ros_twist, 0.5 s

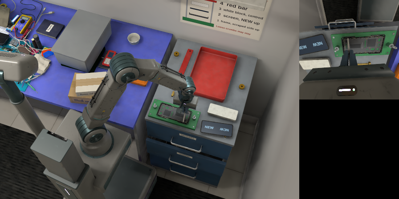R 384 -321 83, 1 -1 -100, -12 99 -1, 4. Base. Camera -461 -603 1689, 44 25 -86, 43 -90 -4

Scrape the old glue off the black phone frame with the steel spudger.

twist: {linear: {x: -0.004, y: 0.042, z: -0.001}, angular: {x: 0.00, y: 0.00, z: -0.02}}
gripper: {position: 0.000}
cmd_vel: {linear: {x: 0.000, y: 0.000}, angular: {z: 0.000}}
